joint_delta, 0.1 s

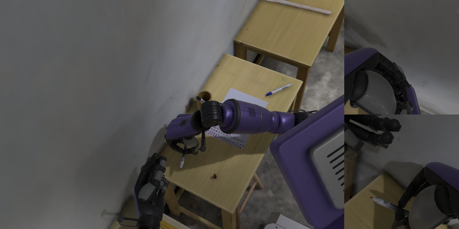R joints 36 15 -30 107 22 -93 28, 767 -141 774, -9 8 -99, 98 20 -7, 0, tips 29 64 196, 32 96 198, 11 79 110, -18 75 98, -39 73 89. L joints 26 23 -27 102 81 -43 92, 776 10 946, 3 -95 31, -68 21 70, 36, tips 26 -51 218, 41 -113 220, 11 -113 220, -17 -71 116, -38 -69 104. Torso joints 410. Camera 195 469 2432, 37 -38 -85, -85 -51 -14

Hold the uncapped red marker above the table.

R474506575529501488579501t501506498i501494497m500500500r499500499l501500500 L512469480485477507521501t500500500i500500500m500500500r500500500l500500500
